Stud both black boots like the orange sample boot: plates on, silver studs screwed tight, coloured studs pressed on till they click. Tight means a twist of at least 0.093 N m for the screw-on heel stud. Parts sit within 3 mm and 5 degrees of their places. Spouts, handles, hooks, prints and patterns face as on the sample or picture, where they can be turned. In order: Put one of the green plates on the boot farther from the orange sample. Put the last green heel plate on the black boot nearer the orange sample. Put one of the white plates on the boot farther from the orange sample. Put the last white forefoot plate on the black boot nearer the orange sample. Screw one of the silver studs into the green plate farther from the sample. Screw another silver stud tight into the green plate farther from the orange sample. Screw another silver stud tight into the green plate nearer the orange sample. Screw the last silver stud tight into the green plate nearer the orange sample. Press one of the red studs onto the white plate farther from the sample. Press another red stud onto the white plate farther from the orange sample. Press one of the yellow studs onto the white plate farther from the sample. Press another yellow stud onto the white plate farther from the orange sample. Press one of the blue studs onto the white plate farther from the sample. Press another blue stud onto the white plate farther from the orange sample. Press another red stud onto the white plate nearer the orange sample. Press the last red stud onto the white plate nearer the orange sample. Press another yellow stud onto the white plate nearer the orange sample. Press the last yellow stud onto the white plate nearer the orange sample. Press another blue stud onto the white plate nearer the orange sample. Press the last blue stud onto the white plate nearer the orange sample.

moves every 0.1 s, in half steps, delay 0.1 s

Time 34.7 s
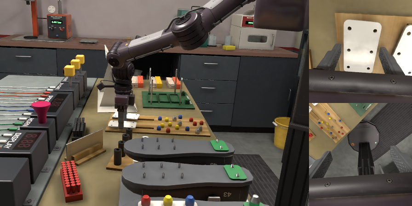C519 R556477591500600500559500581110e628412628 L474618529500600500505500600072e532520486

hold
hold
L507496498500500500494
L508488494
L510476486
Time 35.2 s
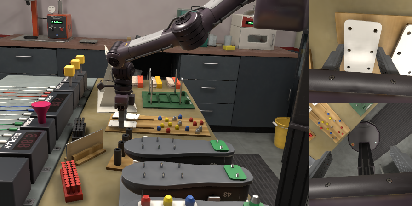C519 R556477591500600500559500581110e628412628 L474618528500600500505500600060e532520486

L513468473500498500500
L517462459500496500500
L521456443
L527454430500498500500
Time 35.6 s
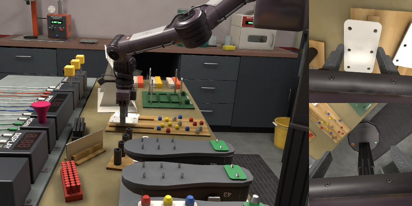C519 R556477591500600500559500581110e628412628 L476610521500600500503500600060e533518478

L529452421500498500500
L528452416500496500500
L529454413
L532456409500496500500e512432445
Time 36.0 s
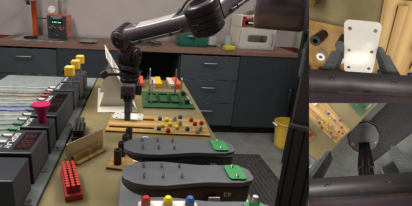C519 R556477591500600500559500581110e628412628 L482600504500600500502500600060e538508461

L532458409
L531458407500496500500
L529458404
L529458406
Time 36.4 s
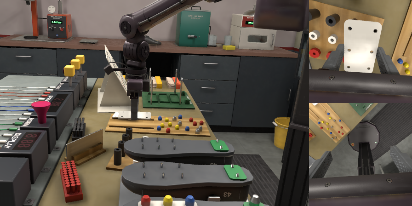C519 R556477591500600500559500581110e628412628 L488591484501600500499500600060e542485448

L528458408e499396510
L525460412501498504500e510424509
L530466411
L535470408498498499500
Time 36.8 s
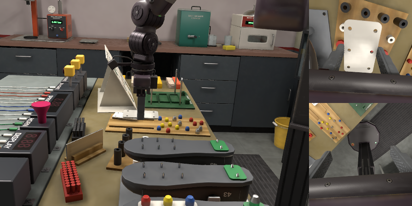C519 R556478591500600500559500581110e628412628 L494583464500600500497500600060e543455449

L531474413498498499500
L528478425500498500500
L522482440500498500500
L519486453498498499500
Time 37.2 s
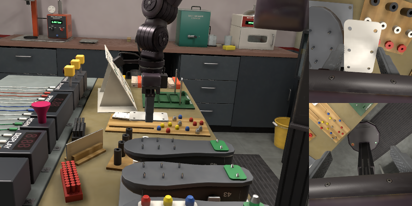C519 R556477591500600500559500581110e628412628 L500577446500600501495499600060e547444451

L514490469
L511496482
L506498491
hold
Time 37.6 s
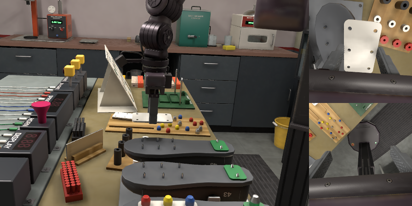C519 R556477591500600500559500581110e628412628 L502575440500600500494500600060e549442451

hold
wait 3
L506500500
hold
L506500502
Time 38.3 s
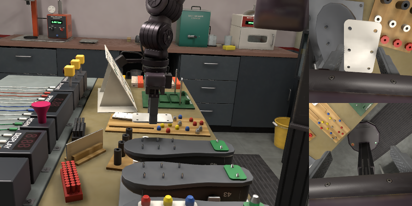C519 R556477591500600500559500581110e628412628 L502575440500600500494500600060e549442451

hold
hold
L506500491
L509502482
L513506473
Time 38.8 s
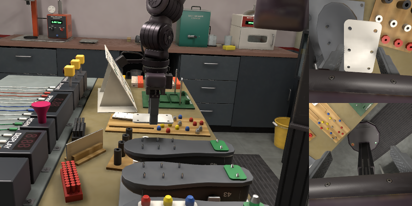C519 R556477591500600500559500581110e628412628 L502576439500600500494500600060e549442451

L516510463
L518516457
L518522457
L513526466
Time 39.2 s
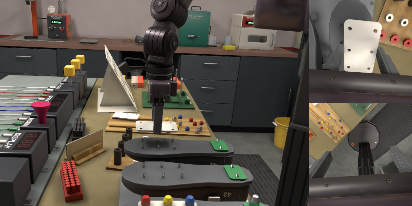C519 R556477591500600500559500581110e628412628 L505579431500600500494500600060e549444450

L510526478
L509520490
L507512498
L504504499
